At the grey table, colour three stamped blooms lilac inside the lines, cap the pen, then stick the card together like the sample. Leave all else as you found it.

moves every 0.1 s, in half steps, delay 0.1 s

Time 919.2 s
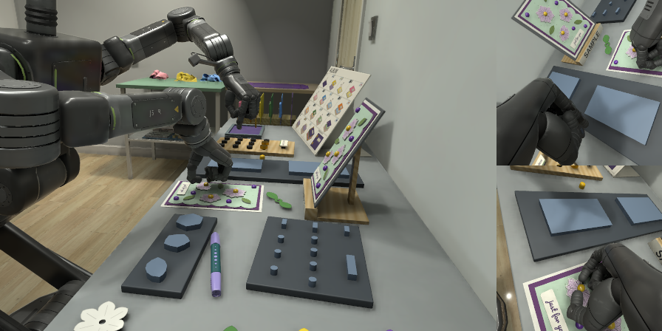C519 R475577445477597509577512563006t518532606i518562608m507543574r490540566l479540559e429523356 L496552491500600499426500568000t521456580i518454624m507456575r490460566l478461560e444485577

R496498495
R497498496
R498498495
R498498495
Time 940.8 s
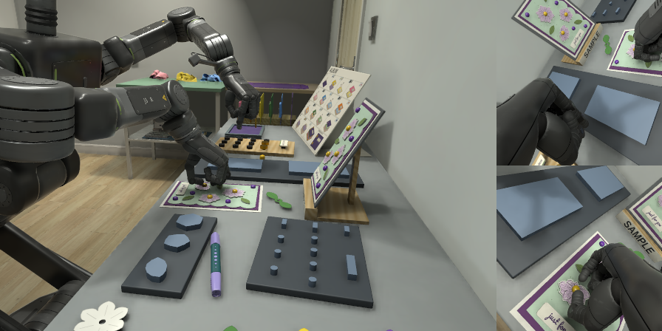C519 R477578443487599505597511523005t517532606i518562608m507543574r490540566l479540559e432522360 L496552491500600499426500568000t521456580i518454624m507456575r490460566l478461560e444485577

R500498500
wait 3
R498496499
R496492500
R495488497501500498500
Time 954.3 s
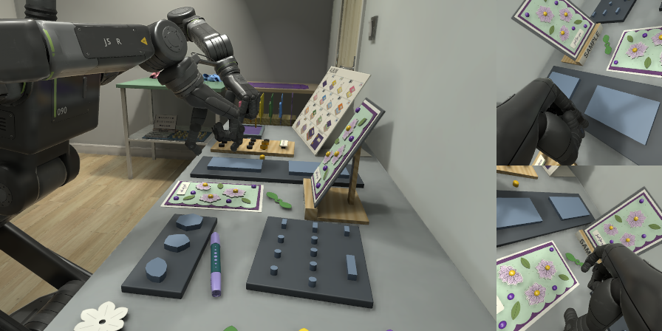C519 R483547419500600500592499539040t515509615i515585617m507543574r490540566l479540559e412503346 L495552491500600499426500568000t521456580i518454624m507456575r490460566l478461560e444485577

R476458467500512500500
R482470477500508500500
R488480485500506500500
hold
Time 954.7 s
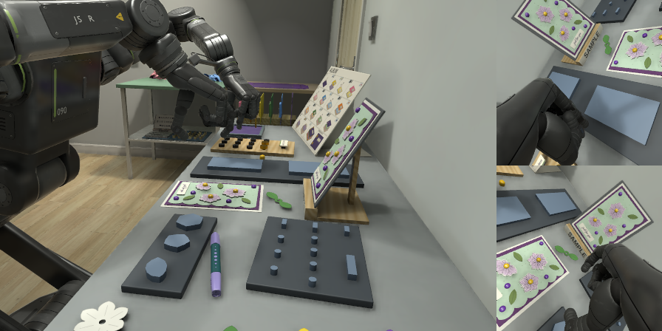C519 R479540413500600500595500532040t515509615i515585617m507543574r490540566l479540559e407502343 L495552491500600499426500568000t521456580i518454624m507456575r490460566l478461560e445485577

hold
hold
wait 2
Lt500500502i499495502
Lt499501517i498481505m499499511r500501505l500500501
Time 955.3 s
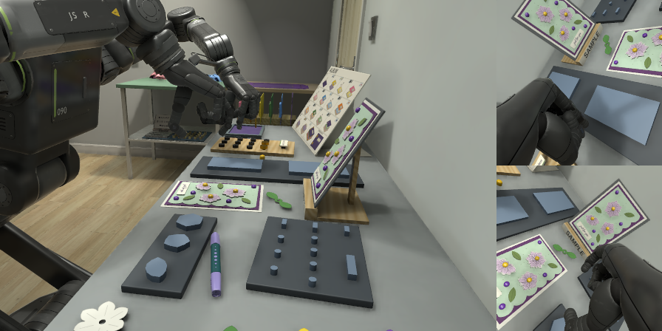C519 R479539413500600500595500531040t515509615i515585617m507543574r490540566l479540559e407502343 L495552491500600500426500568000t521456581i518454624m507456575r490460566l478461560e445485577

Lt497518538i499463505m498486534r499498526l501503514
Lt495546541i501452501m497463547r498471551l499490539
Lt496551527i503459497m498443538r497443550l494457547
Lt498540508i503478497m499449518r499441530l493434528
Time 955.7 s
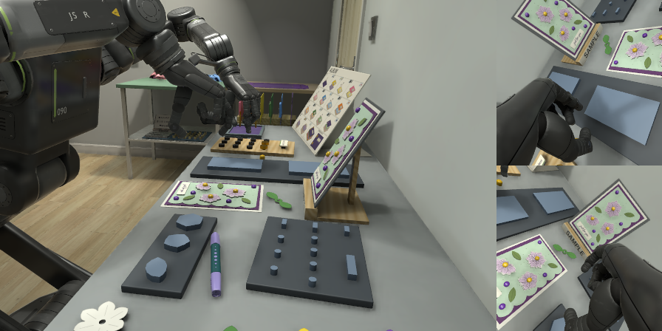C519 R479539413500600500595500531040t515509615i515585617m507543574r490540566l479540559e407502343 L496552491500600499426500568063t516493625i518406627m504424622r488438616l476453598e445485577

Lt499519498i504488497m500474503r499457506l496448507
Lm500488499r500481498l500474495
Lr500491498l501492497
Ll500494497
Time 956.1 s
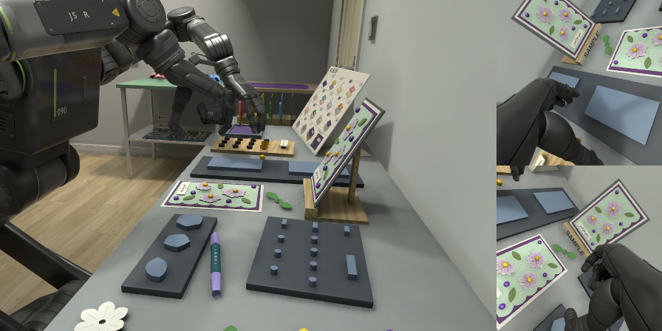C519 R479539413500600500595500531040t515509615i515585617m507543574r490540566l479540559e407502343 L496552491500600499426500568096t515511623i521395624m504395625r487395622l473400604e445485577

Lt500501500
hold
hold
hold
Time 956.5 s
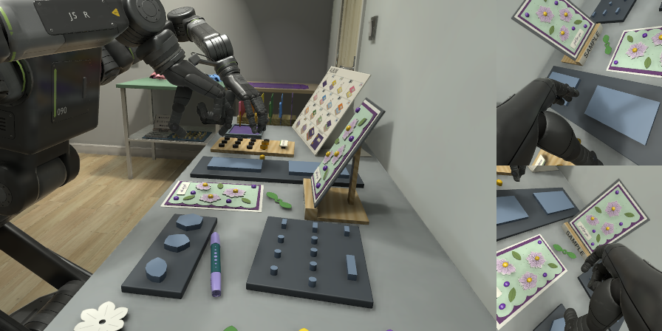C519 R479539413500600500595500531040t515509615i515585617m507543574r490540566l479540559e407502343 L496552491500600499426500568096t515512623i521395624m504393625r488393622l472396602e445485577

hold
hold
hold
hold
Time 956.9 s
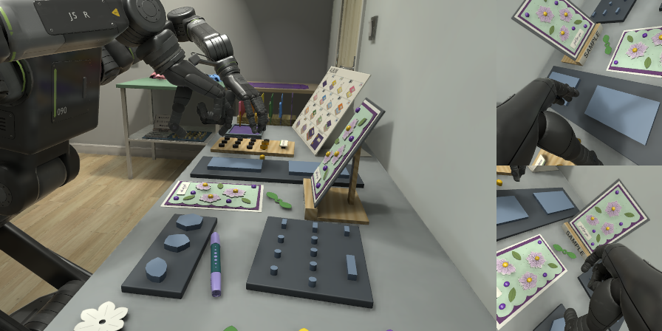C519 R479539413500600500595500531040t515509615i515585617m507543574r490540566l479540559e407502343 L496552491500600499426500568096t515512623i521395624m504393625r488393622l472395602e445485577

hold
hold
hold
hold
